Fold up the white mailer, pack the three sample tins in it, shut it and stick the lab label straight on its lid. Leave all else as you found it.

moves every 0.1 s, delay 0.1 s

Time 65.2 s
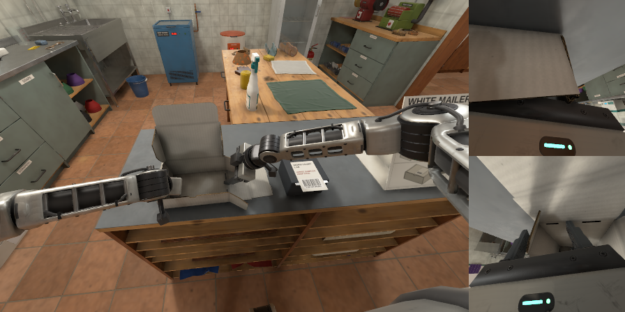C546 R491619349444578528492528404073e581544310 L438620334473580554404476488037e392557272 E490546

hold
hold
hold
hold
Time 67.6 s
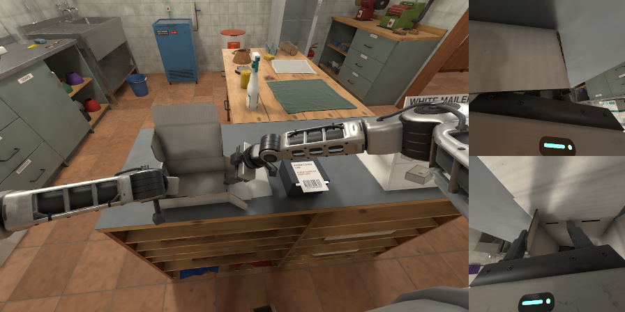C546 R491619348444578527492527404075e582543309 L437619334475580555403478489023e391556270 E490546

R501504502500500499500
hold
hold
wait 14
R503509501501500497497 L495503500500499501500
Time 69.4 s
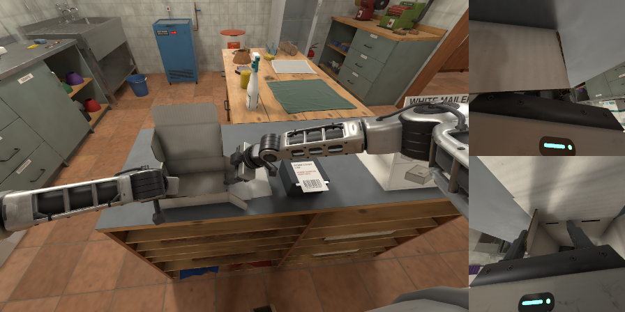C546 R491619348444578526492527404075e581543309 L437619334475580555403477489023e390556270 E490546

R505515500502500496496 L492503499499499502500
R507520500502500495500 L491505499
R509525499501500494500 L492508500
L492513500
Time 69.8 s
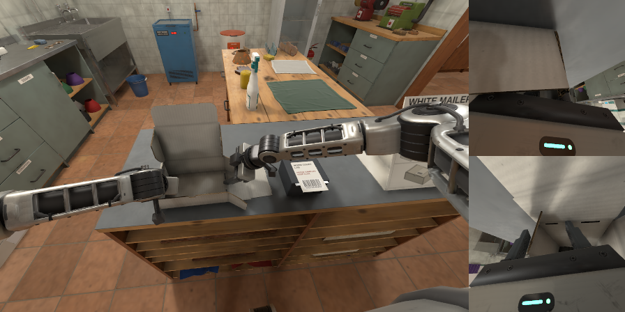C546 R490619348444578528493529404070e581544310 L436619334474580555403477488023e390556270 E490546

R509526500 L492517500
R509525500501500494500 L492520499
L492523499
hold
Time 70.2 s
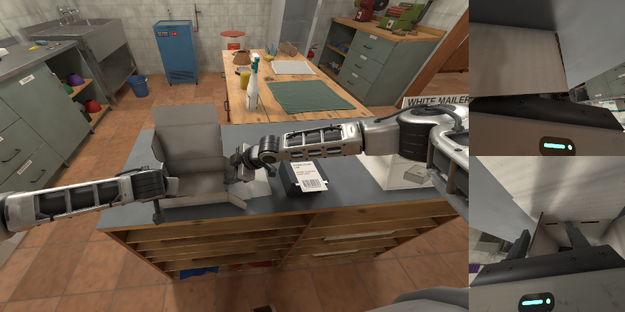C546 R490619349444578528493529405069e581544311 L436620335475580555403477489023e390557270 E490546

L491522500
hold
hold
hold
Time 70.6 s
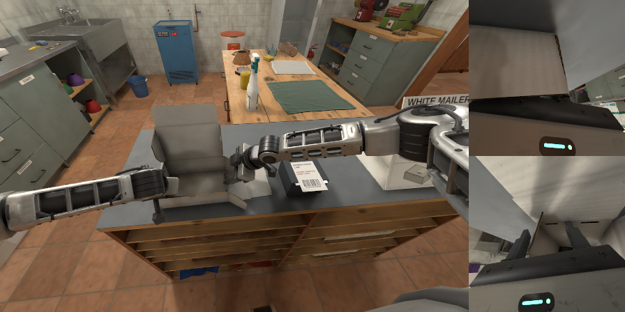C546 R490619349444578528493529405069e581544311 L436621335475581553403478489023e390557271 E490546

hold
hold
hold
hold
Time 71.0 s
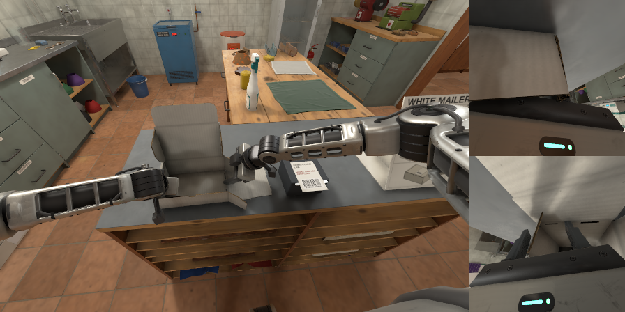C546 R490619349444578528493529405069e581544311 L436621335475581552403477489023e390557271 E490546

hold
hold
hold
hold
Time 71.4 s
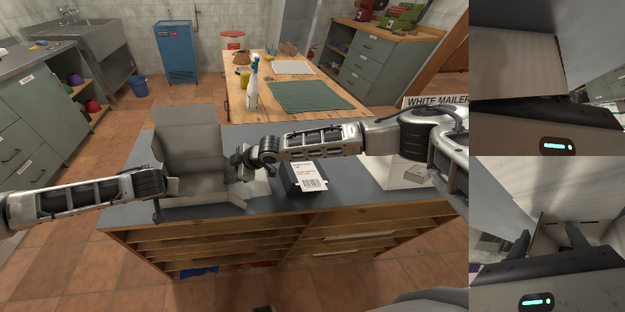C546 R490619349444578528493529405069e581544310 L436621335475581552403477489023e390557271 E490546

hold
hold
hold
hold
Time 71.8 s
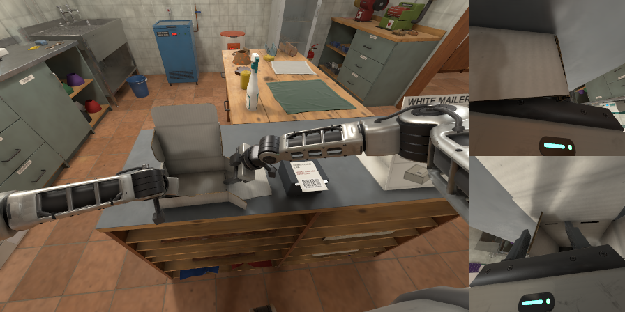C546 R490619349444578528492529405069e581544310 L436621334475581552403477489023e391557271 E490546

hold
hold
hold
hold
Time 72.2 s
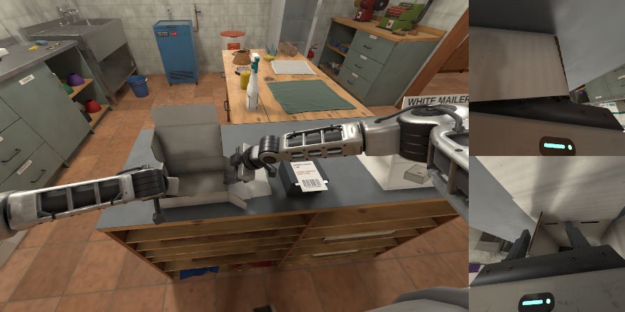C546 R490619349444578528492529405069e581544310 L436621334475581552403477489023e391557271 E490546

hold
hold
hold
R508520501500500493507 L492517501503500502503
R507514503500500493511 L493515502503500502504
